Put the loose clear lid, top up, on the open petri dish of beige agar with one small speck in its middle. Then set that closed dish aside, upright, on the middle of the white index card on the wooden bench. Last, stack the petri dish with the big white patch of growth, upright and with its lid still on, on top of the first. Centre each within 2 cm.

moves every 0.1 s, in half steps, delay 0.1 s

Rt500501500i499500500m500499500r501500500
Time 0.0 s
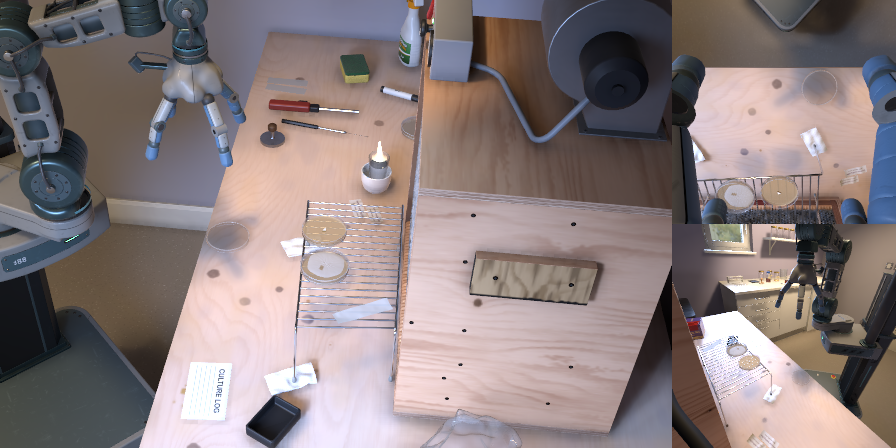C540 R443739593500600500577500564160t500407658i593500658m500593658r407500658e373688585

R498506504500504500500t500512500i488500500m500488500r512500500
R497518512500510500500t500501501i498500501m500498501r502500501
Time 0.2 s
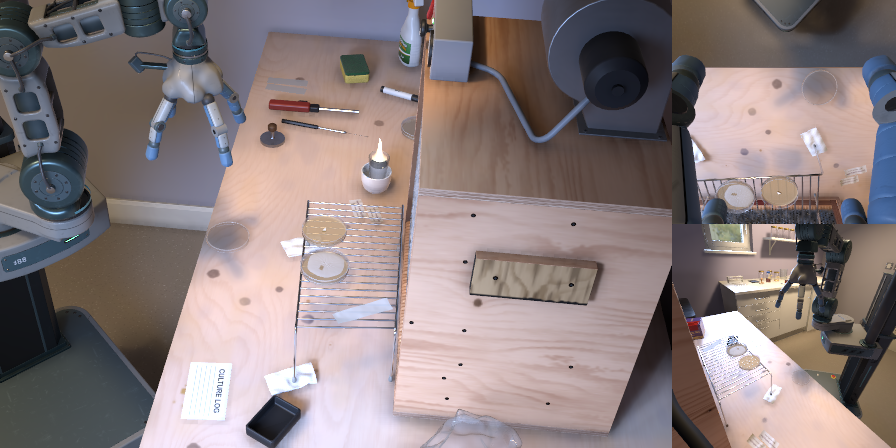C540 R443739594500600500578500563160t500410658i590500658m500590658r410500658e373688585

R498538523500514500500t500503499i497500499m500497499r503500499
R497556536499516502500t500503499i497500499m500497499r503500499
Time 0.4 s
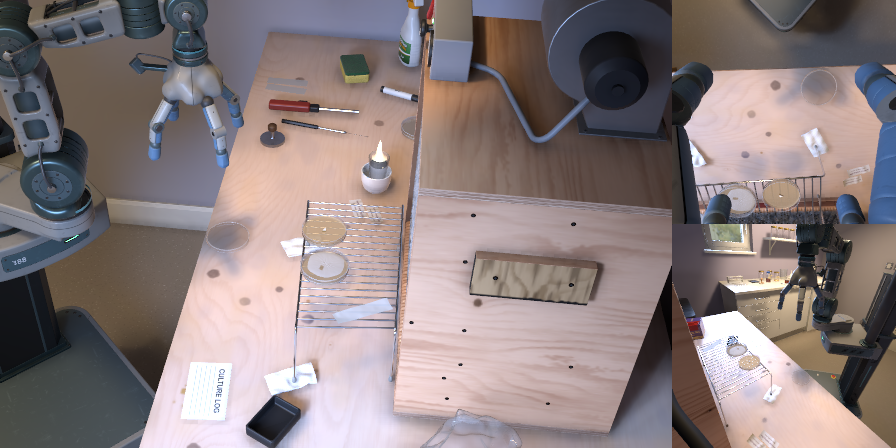C540 R443743596500600500581500559158t500411658i588500658m500588658r412500658e372688585

R495572546501516503500t500503499i497500499m500497499r503500499
R491580553502516501500t500504500i496500500m500496500r504500500
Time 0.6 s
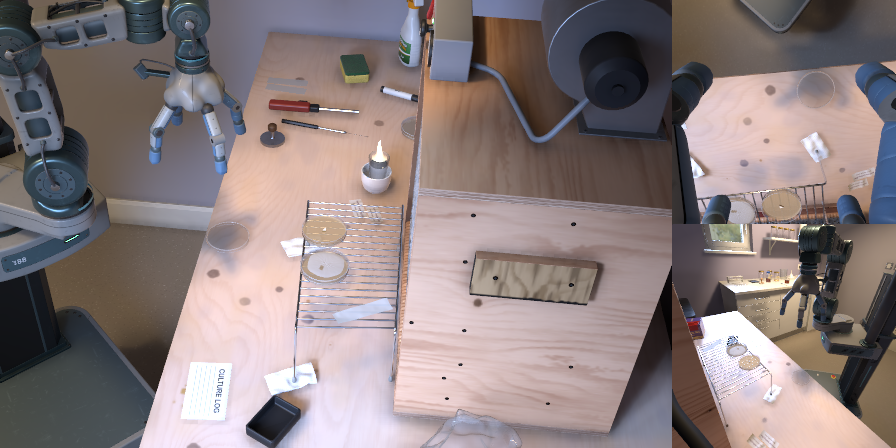C540 R442750601499600500584501554151t500415658i585500658m500585658r415500658e373688586

R491584555501516498500t500502500
R491586553500516500500
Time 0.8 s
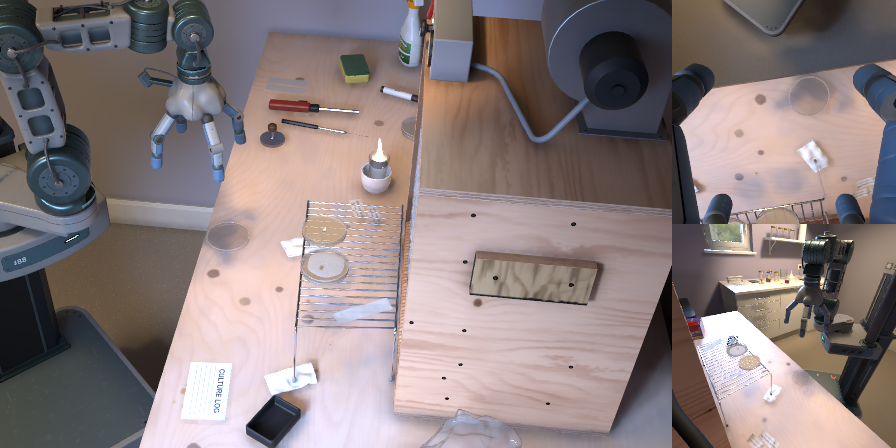C540 R441760607499600500587501549148t500417658i584500658m500584658r416500658e373689588

R492588551502516501500i498500500m500498500r502500500
R494590548502516501500t500501500
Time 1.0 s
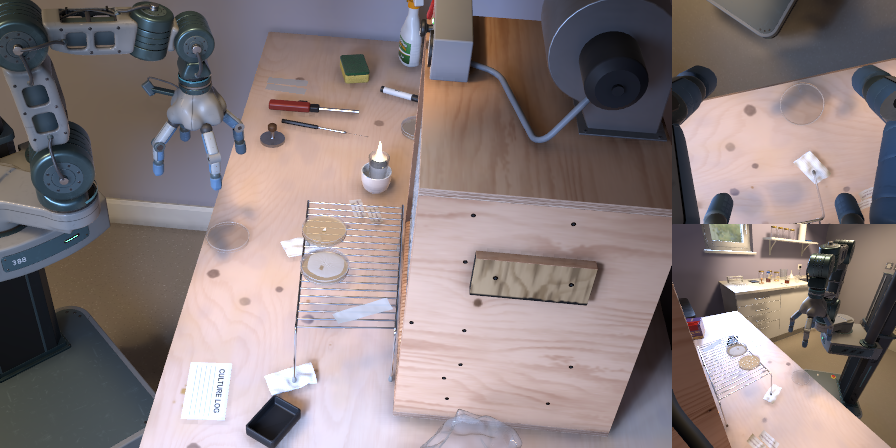C540 R441767611499600500590501544147t500417658i583500658m500583658r417500658e373689589

R495592541502514501500
R495594535502514501500t500502500i499500500m500499500r501500500
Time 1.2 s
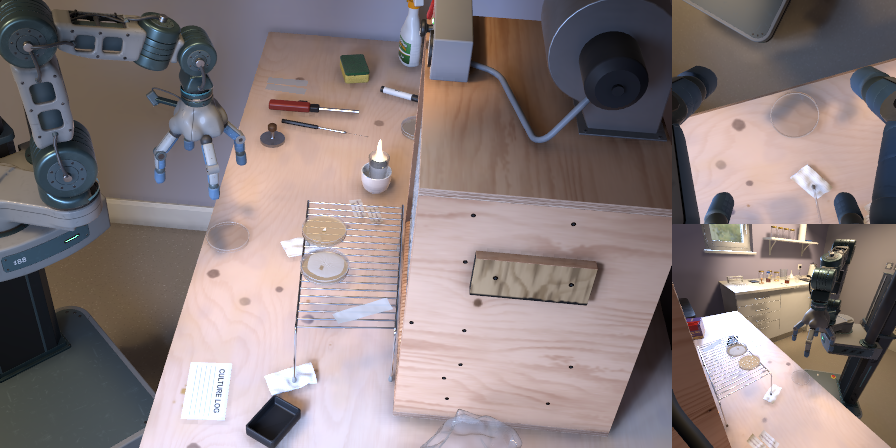C540 R440779617498600500592502538145t500418658i582500658m500582658r418500658e378688593

R496596529501516498500t500501500i498500500m500498500r502500500
R496598523501516498500i500500499m500500499r500500499
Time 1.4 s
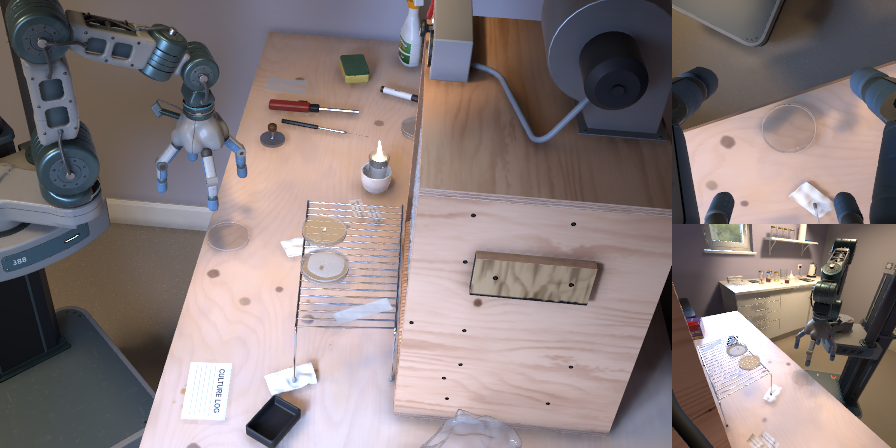C540 R440789620498600501595502533143t500419658i581500658m500581658r419500658e383688596

R498596514502516501500
R501590507502514501500i501500500m500501500r499500500
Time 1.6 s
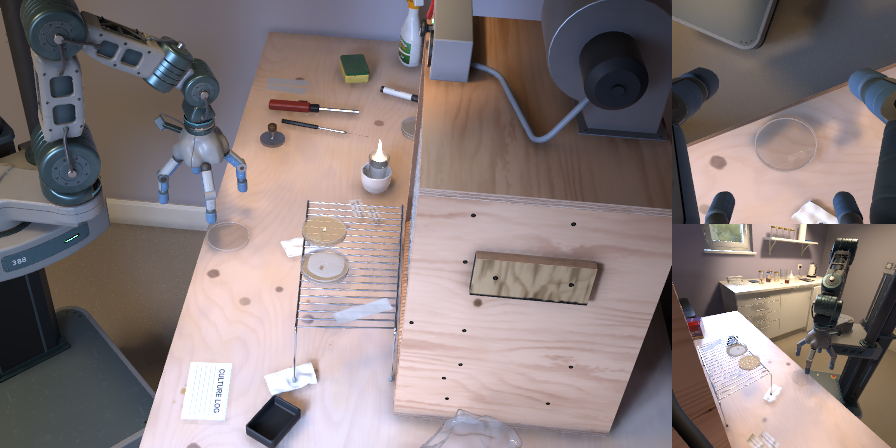C540 R439797622498600501596502528143t500419658i581500657m500581657r419500657e386688598

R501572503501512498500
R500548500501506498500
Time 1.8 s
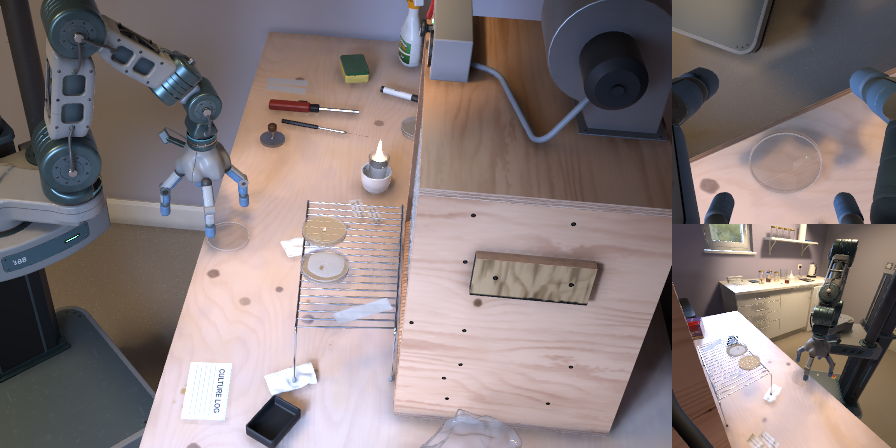C540 R439808622498600501597502522143t500419658i582500657m500582657r418500657e396690603

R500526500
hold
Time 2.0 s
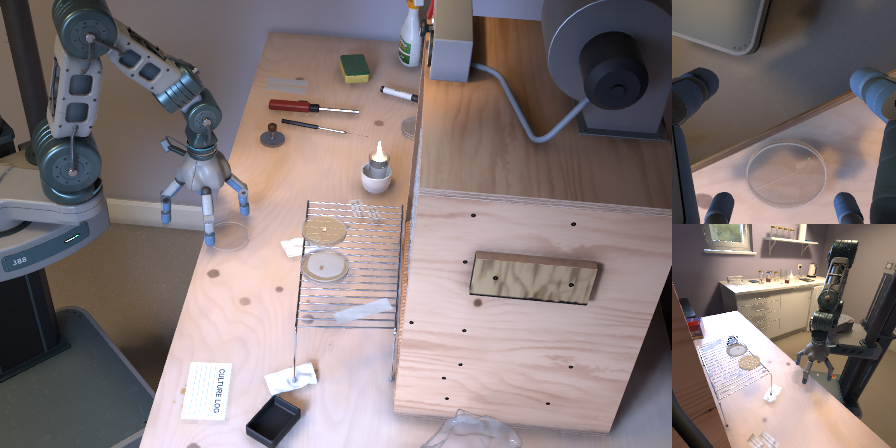C540 R439811622498600501598502522143t500419658i582500658m500582658r418500658e398691604

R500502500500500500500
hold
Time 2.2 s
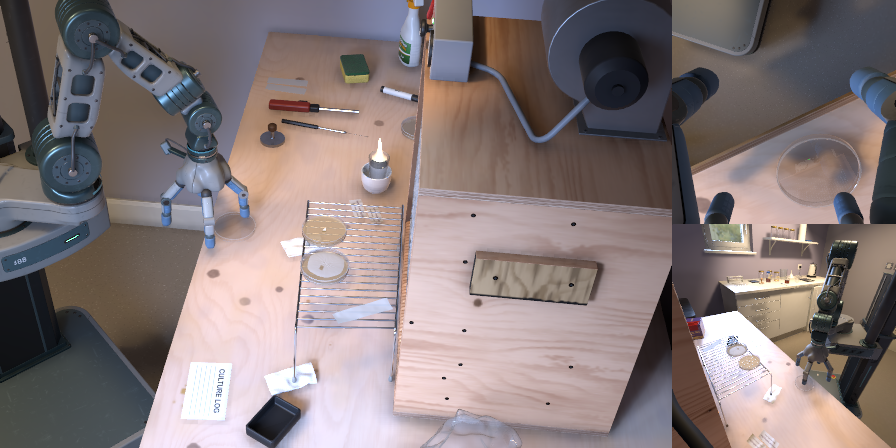C540 R439812622498600501598502522143t500419658i582500658m500582658r418500658e399691604

hold
R503498512
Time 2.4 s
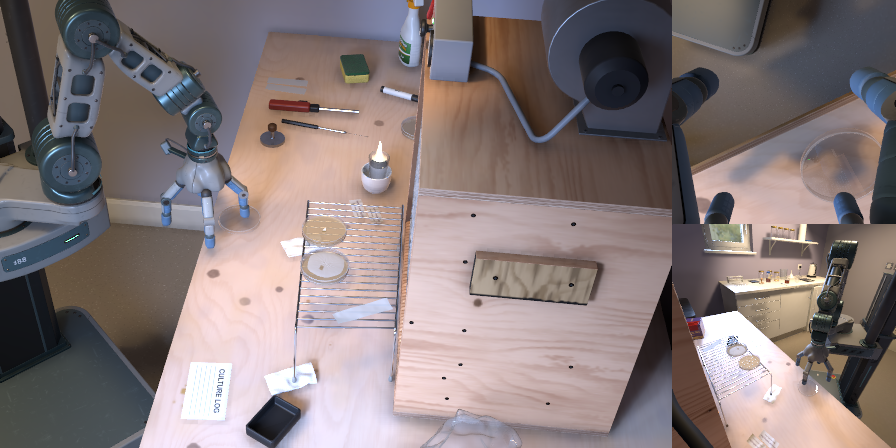C540 R439812622498600501598502522143t500419658i582500658m500582658r418500658e399691604

R509498528
R515500549
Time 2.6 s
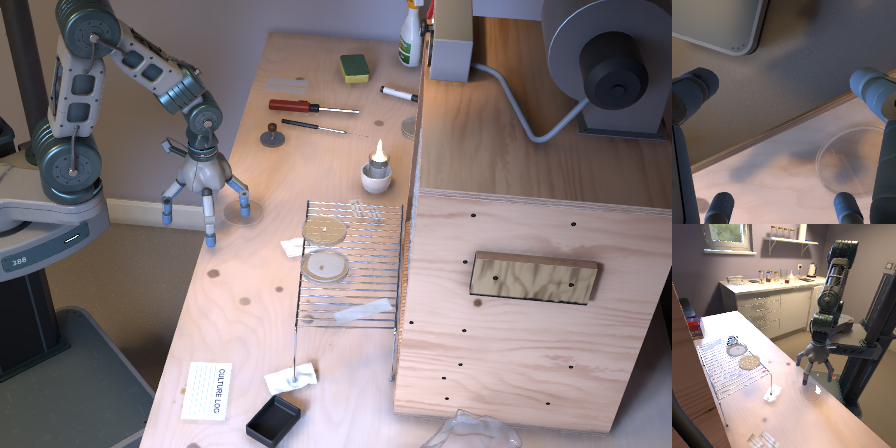C540 R440812624498600501598502522143t500419658i582500658m500582658r418500658e399691604

R521500560
R517500554
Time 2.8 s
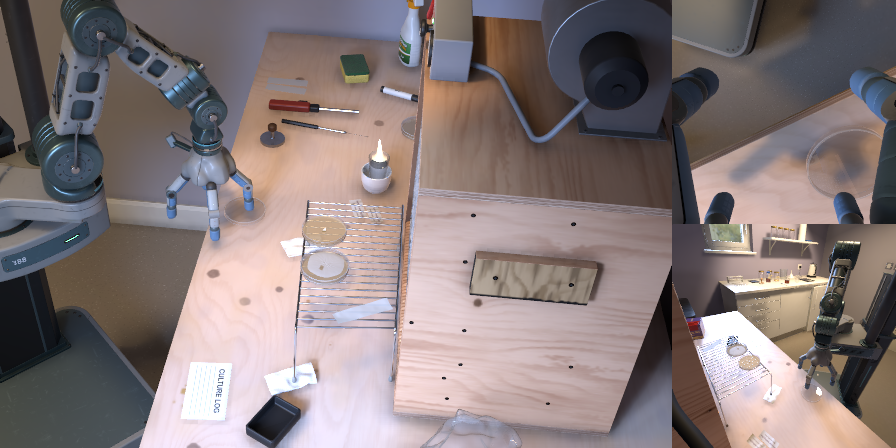C540 R443812631498600501598502522143t500419658i582500658m500582658r418500658e402692609

R511500538
R507498519
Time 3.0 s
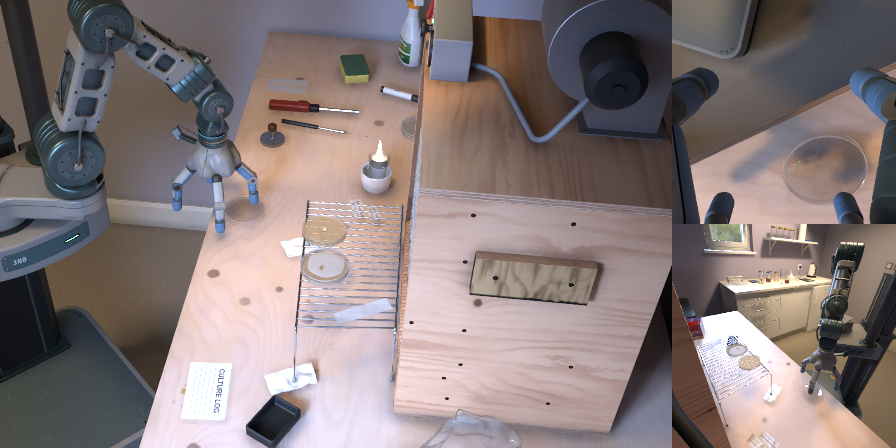C540 R444812636498600501598502522143t500419658i582500658m500582658r418500658e403693612

hold
hold
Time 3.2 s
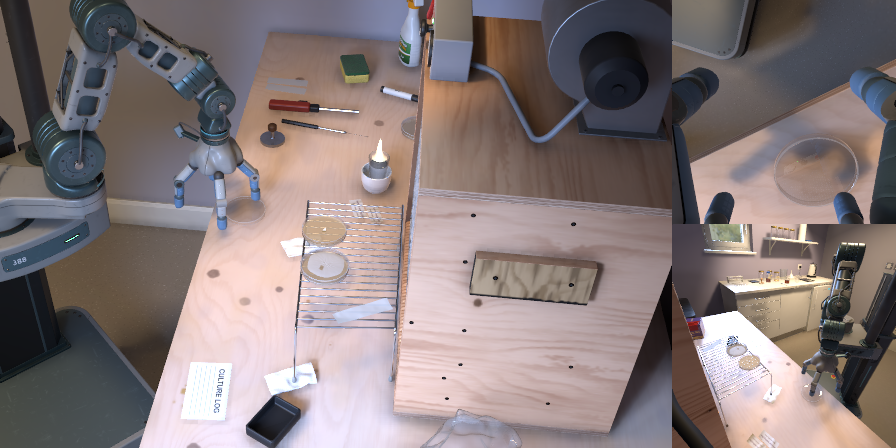C540 R444811637498600501598502522143t500419658i582500658m500582658r418500658e403693613

hold
R502500516
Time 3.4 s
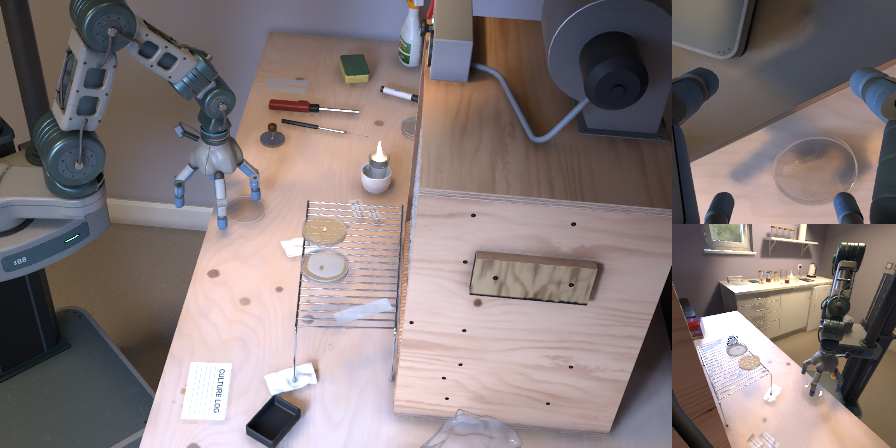C540 R444811637498600501598502522143t500419658i582500658m500582658r418500658e403693613

R505500533
R508502541
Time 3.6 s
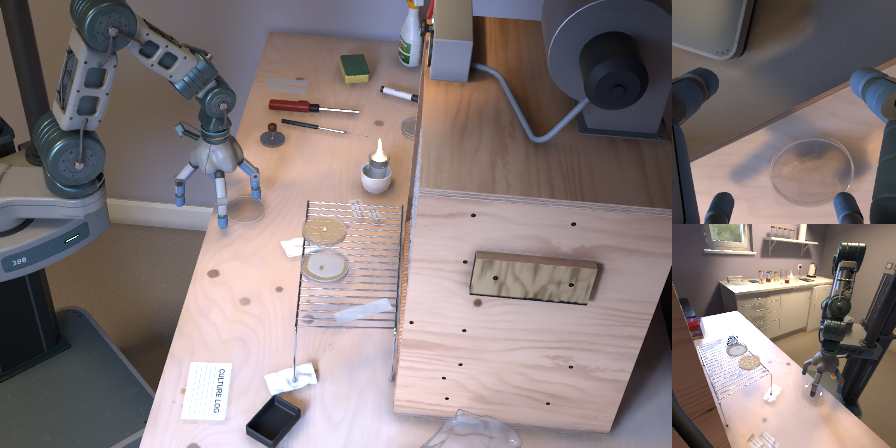C540 R445811640498600501598502522143t500419658i582500658m500582658r418500658e404693615

R508502536
R505500522
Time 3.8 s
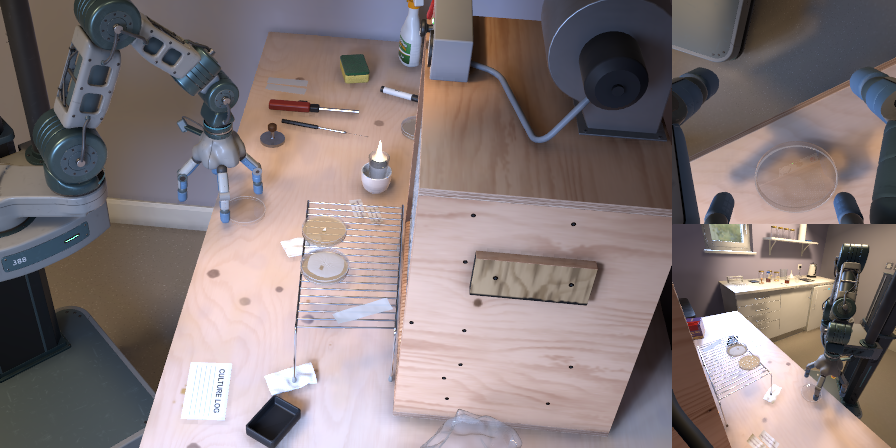C540 R446812644498600501598502522143t500419658i582500658m500582658r418500658e405694617

hold
hold
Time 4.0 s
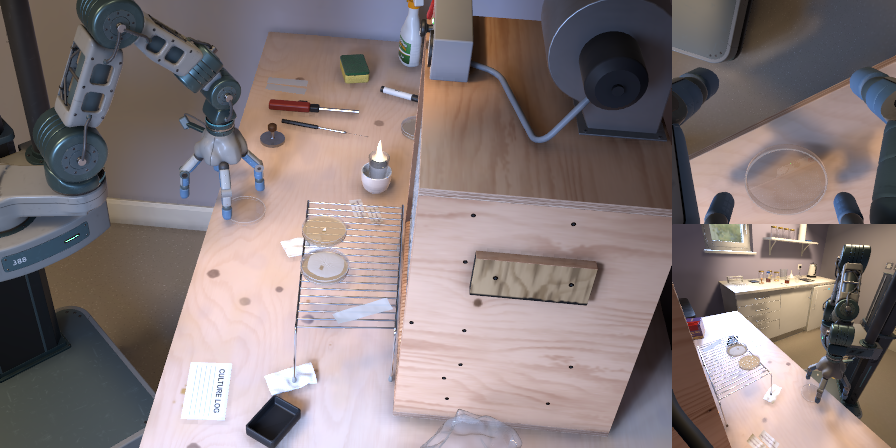C540 R446812645498600501598502522143t500419658i582500658m500582658r418500658e405694618

hold
hold
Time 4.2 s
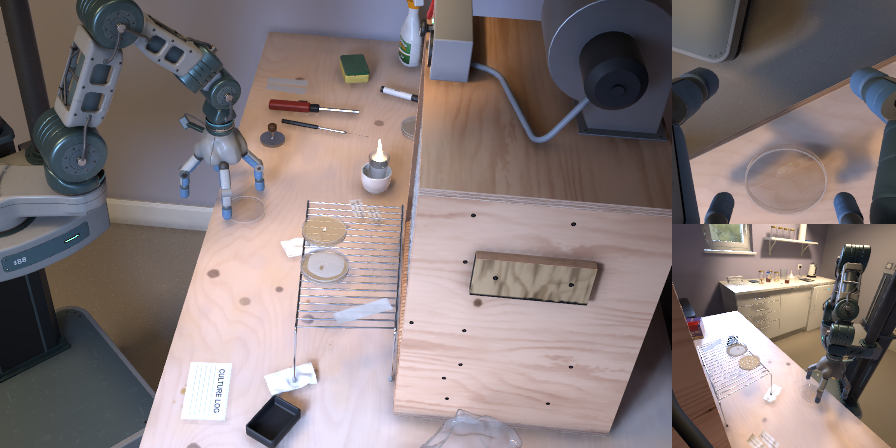C540 R446812645498600501598502522143t500419658i582500658m500582658r418500658e405694618

hold
R500504500
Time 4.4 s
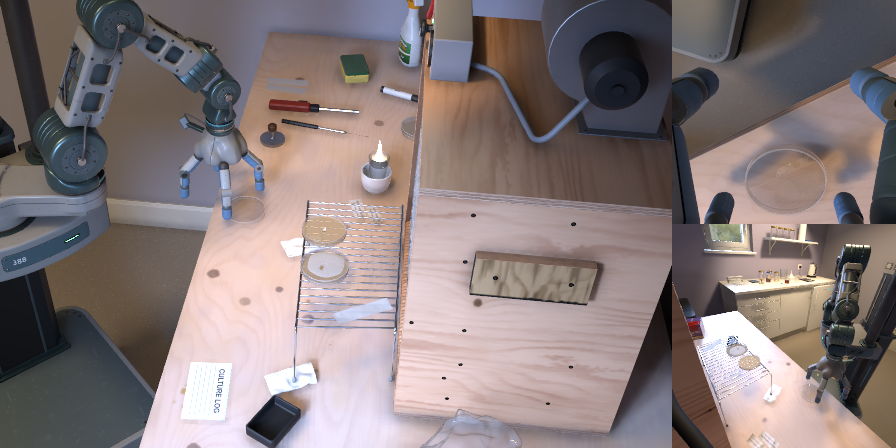C540 R446812645498600501598502522143t500419658i582500658m500582658r418500658e405694618

R502510501
R502512501
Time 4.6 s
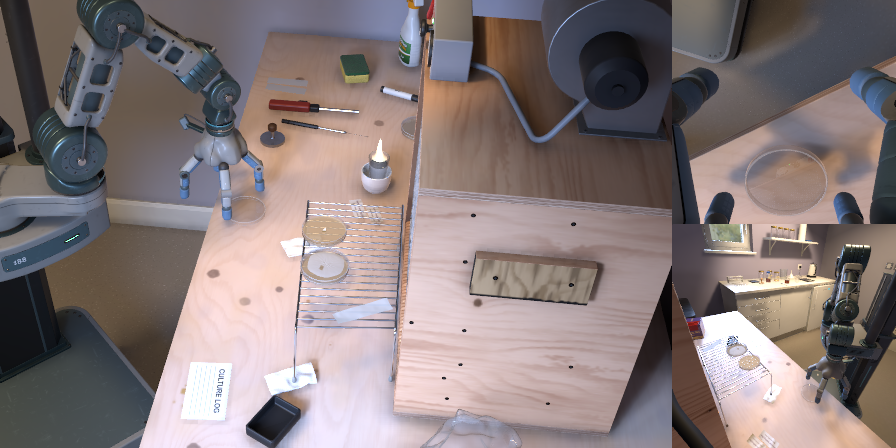C540 R446813645498600501598502522143t500419658i582500658m500582658r418500658e406695618

R502510501
R500510500
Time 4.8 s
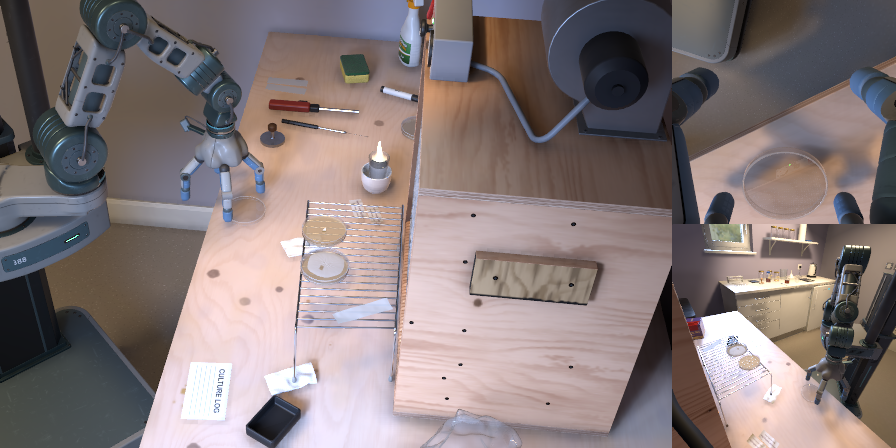C540 R446814645498600501598502522143t500419658i582500658m500582658r418500658e407695619

R500512500
R500512500
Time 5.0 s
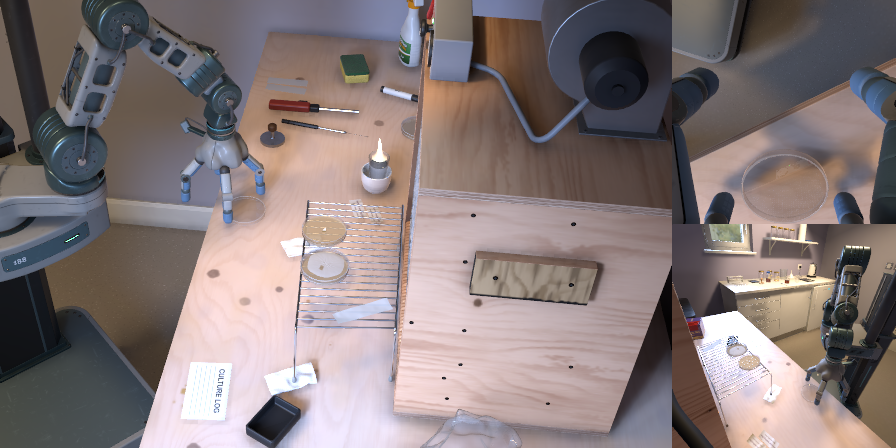C540 R446815645498600501598502522143t500419658i582500658m500582658r418500658e408696619

R500512500
R500510500
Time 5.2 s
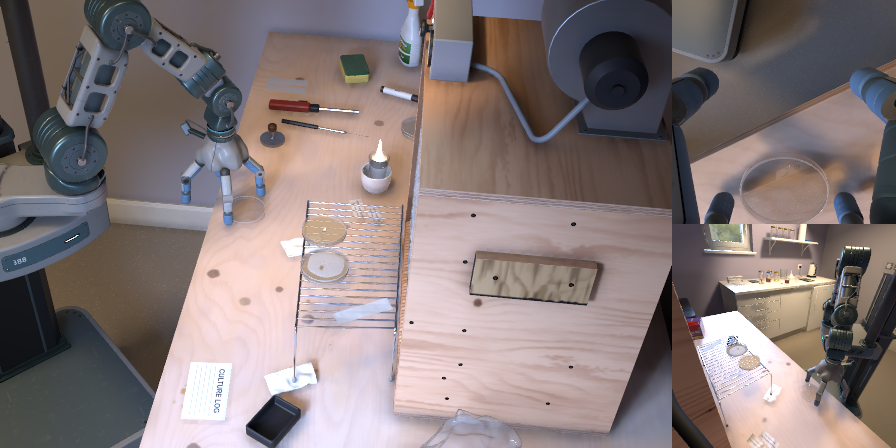C540 R446816645498600501598502522143t500419658i582500658m500582658r418500658e408696620

R500510500
R500512500
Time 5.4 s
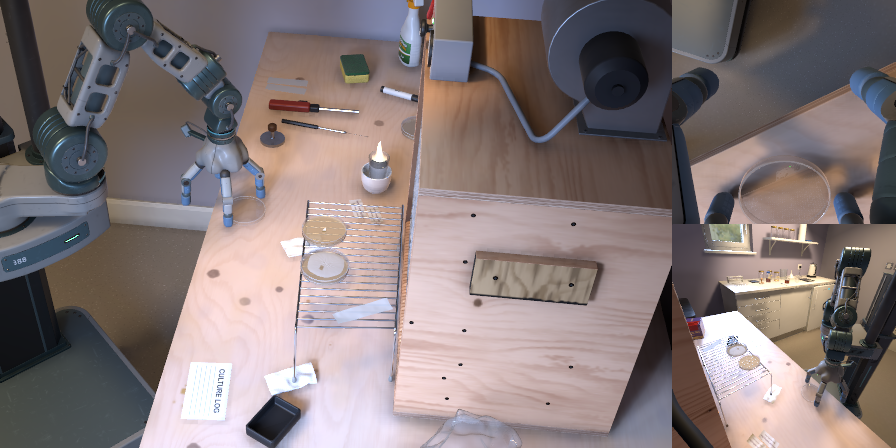C540 R446818645498600501598502522143t500419658i582500658m500582658r418500658e409697620

R500512500
R500500500
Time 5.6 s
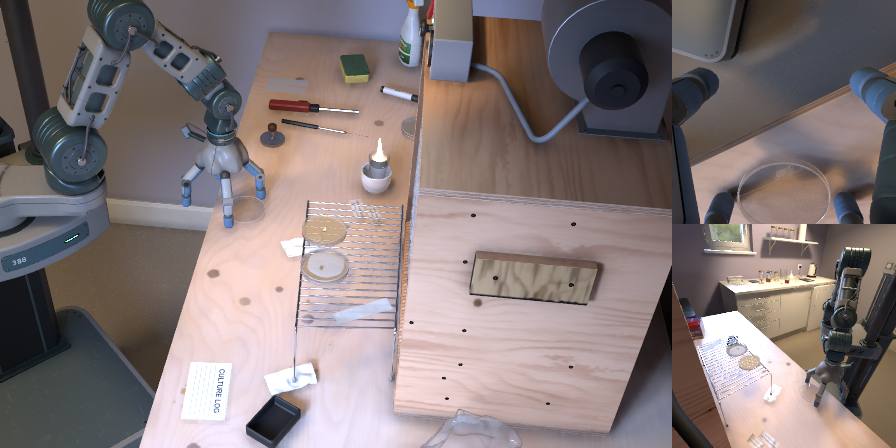C540 R446818645499600501598501521143t500419658i582500658m500581658r418500657e409697621

hold
hold
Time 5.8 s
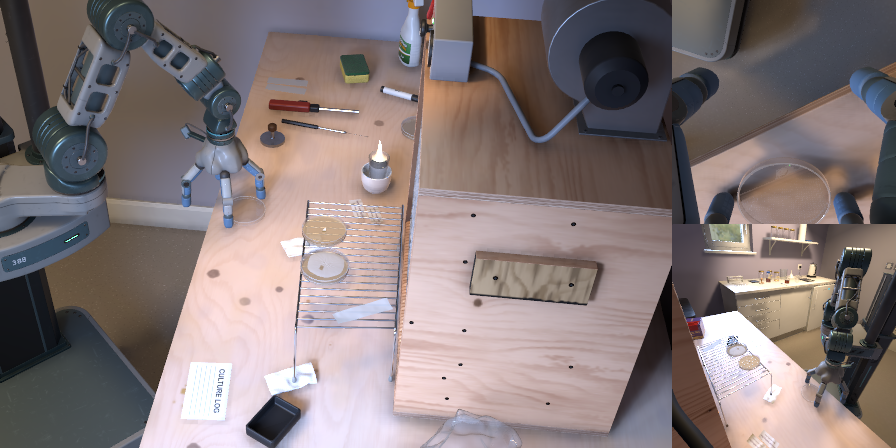C540 R447818645499600501598501522143t500419658i582500658m500581658r418500657e409697621

hold
hold
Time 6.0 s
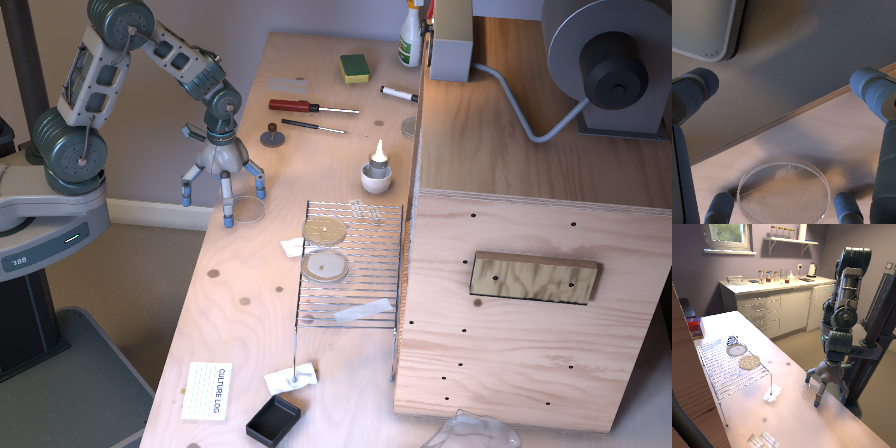C540 R446818645498600501598501522143t500419658i582500658m500582658r418500657e409697621

hold
R499500497t500505500i493500500m500493500r507500500
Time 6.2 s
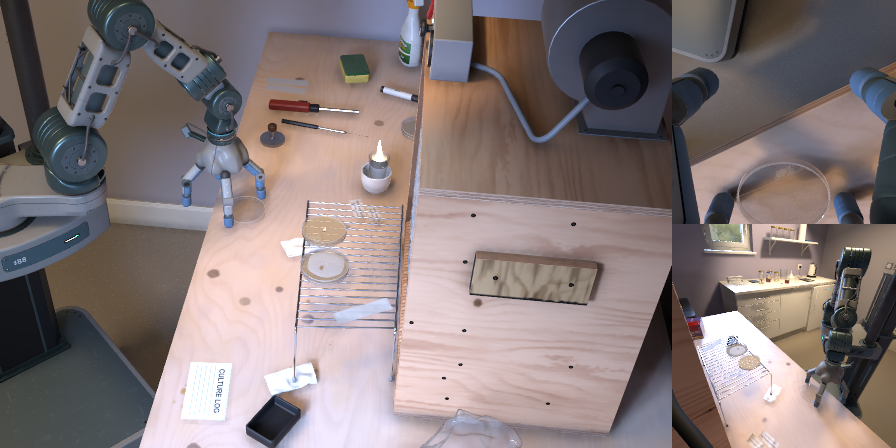C540 R447818645498600501598502522143t500419658i582500658m500582658r418500657e409697621

R501498498i490500500m500490500r510500500
R501500498i495500500m500495500r505500500
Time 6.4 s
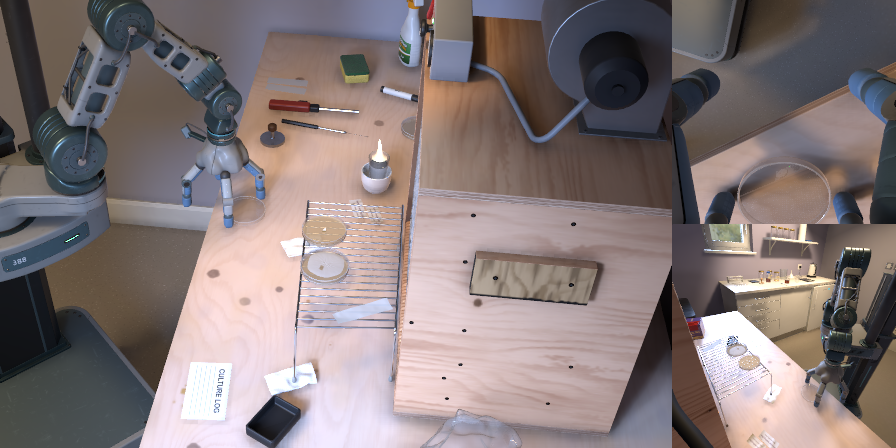C540 R447818645498600501598502522138t500422658i579500658m500579658r421500658e409697620

Rt500505500i495500500m500499500r501500500
Rm500501500r499500500
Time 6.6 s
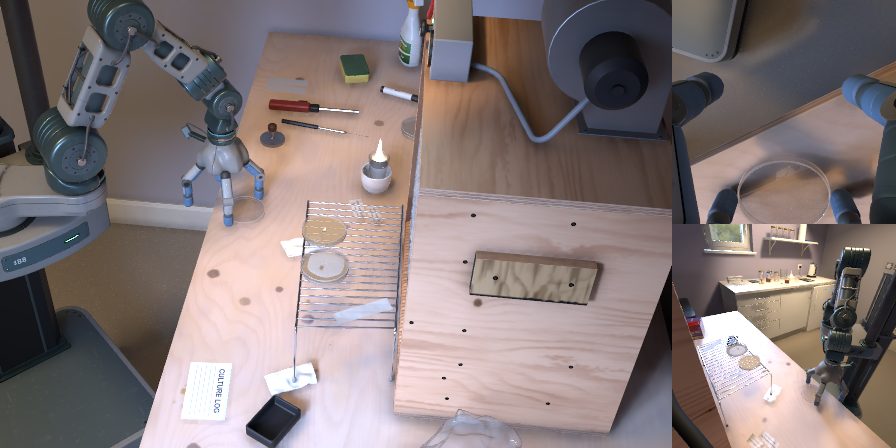C540 R447818645498600501598502522132t500425658i574500658m500576657r424500657e409697620

Rt500501500i498500500m500497500r503500500
Rt500498500
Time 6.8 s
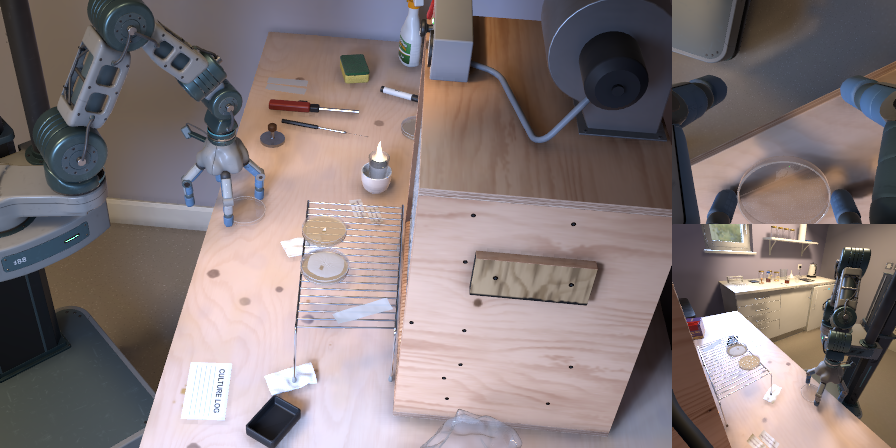C540 R447818645498600501598502522130t500427658i572500658m500576657r423500657e409697620

hold
hold
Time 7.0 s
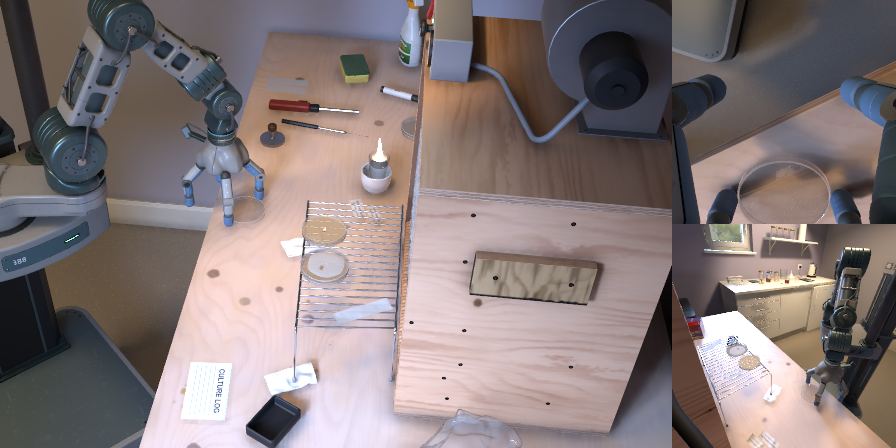C540 R447818645498600501598502522131t500426658i572500658m500576657r424500657e409697620

hold
R500496500
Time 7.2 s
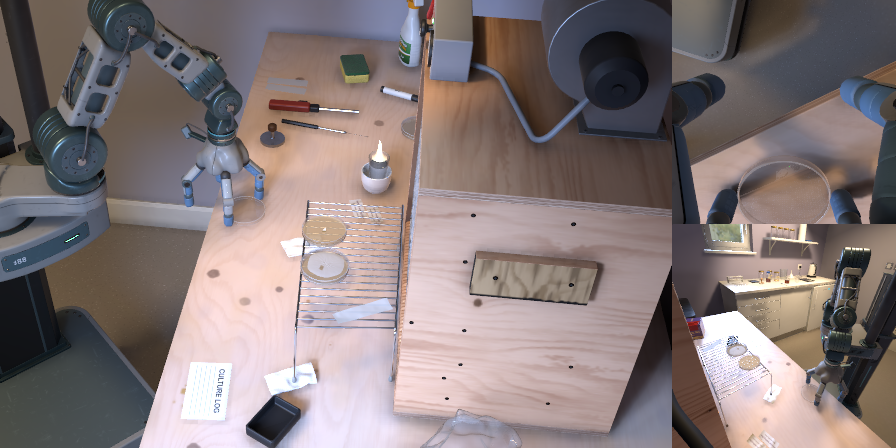C540 R447818645498600501598502522132t500425658i572500658m500576657r424500657e409697620

R500494500
R500486500
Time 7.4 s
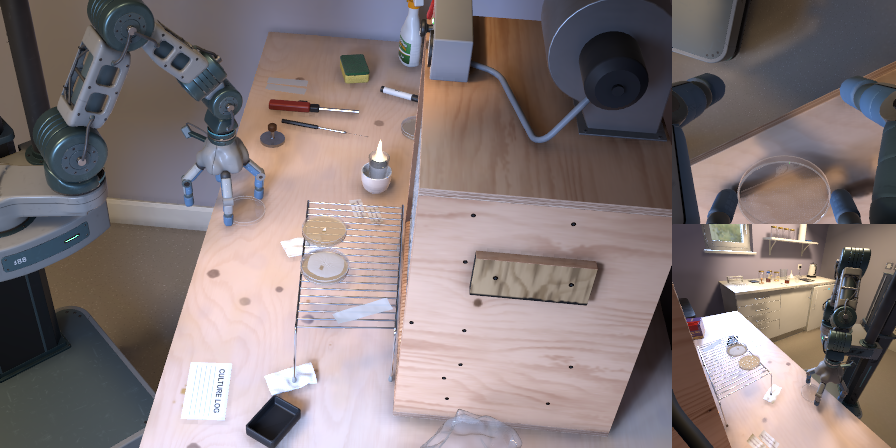C540 R447817645498600501598502522132t500425658i572500658m500576657r424500657e409696620

R500478500
R500468500
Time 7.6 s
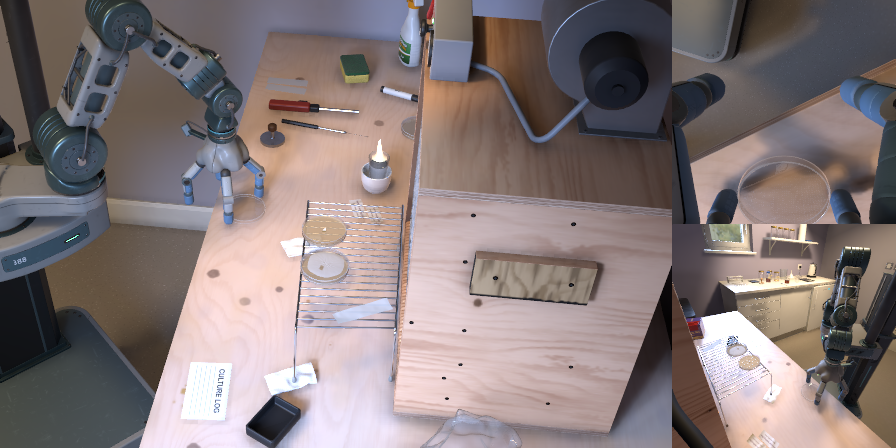C540 R447816645498600501598502522132t500425658i572500658m500576657r424500657e408696620

R500466500
R498478499
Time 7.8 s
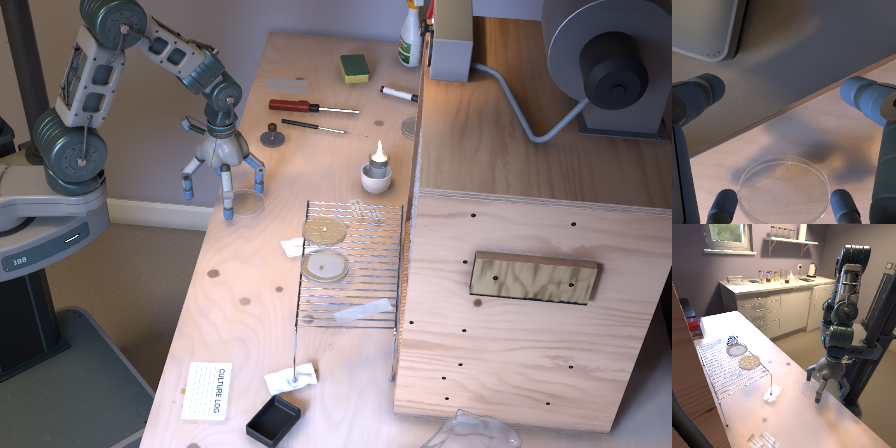C540 R447811645498600501598502522132t500425658i572500658m500576657r424500657e405694618

hold
hold
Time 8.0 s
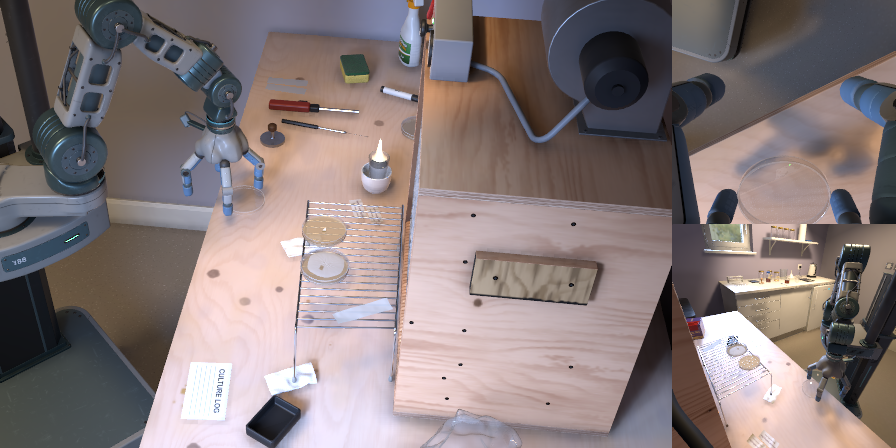C540 R447810645498600501598502522132t500425658i572500658m500576657r424500657e405694617

hold
hold
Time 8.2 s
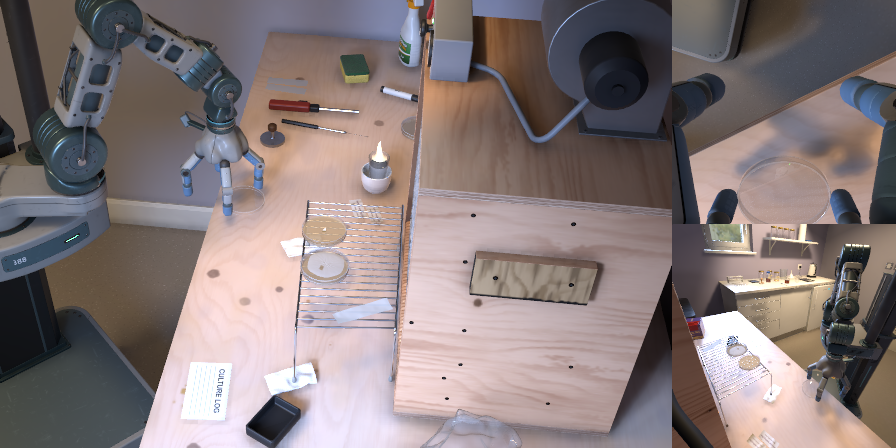C540 R447810645498600501598502522132t500425658i572500658m500576657r424500657e405694618

R500486500500506500500
R500466500499512497500
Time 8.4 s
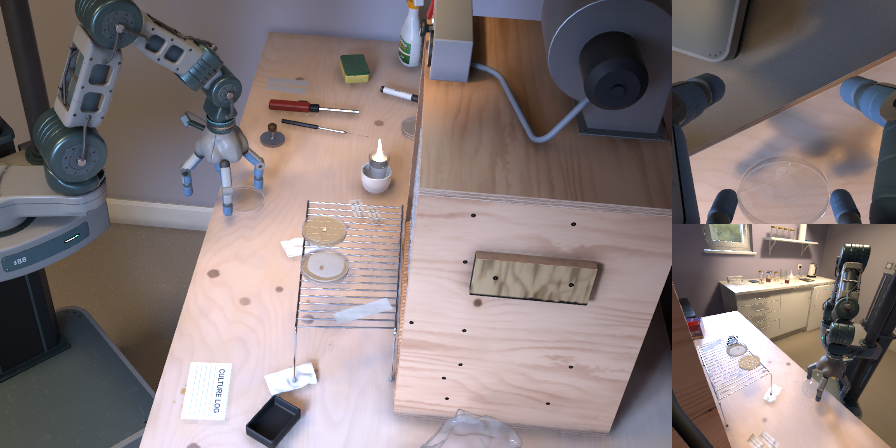C540 R447809645498600501598502520132t500425658i572500658m500576657r424500657e404694617

R503440499499518497500
R504420495498524499500
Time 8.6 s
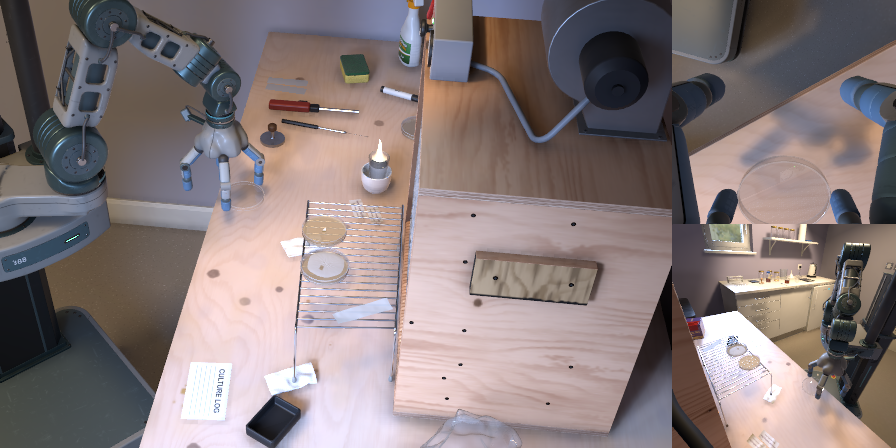C540 R447803645499600501599501514132t500425658i572500658m500576657r424500657e400692615

R515406487498526499500
R526404477498526499500
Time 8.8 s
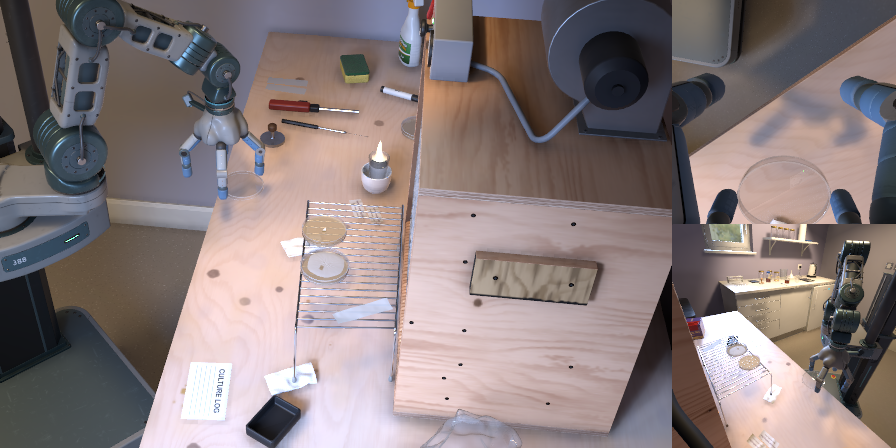C540 R448794644500600501600500504132t500425658i572500658m500576657r424500657e395690612

R541410463498526499500
R554424452500526500500
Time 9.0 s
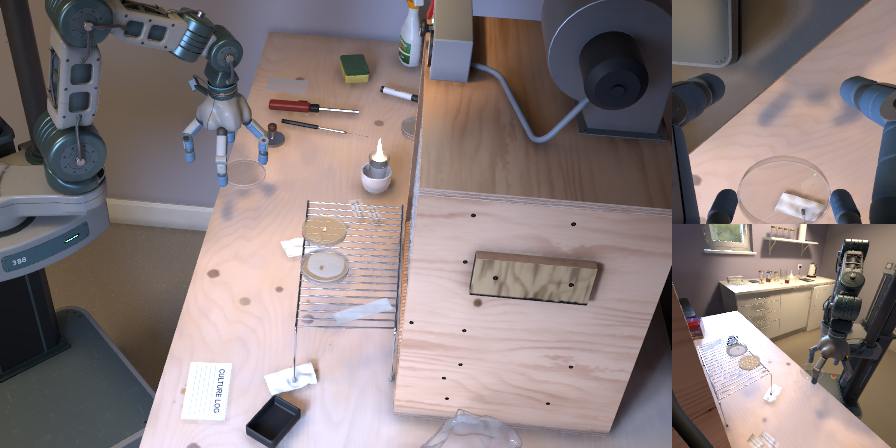C540 R452784640500600500600500495132t500425658i572500658m500576657r424500657e393689610

R567442443500526500500
R575458435499526502500
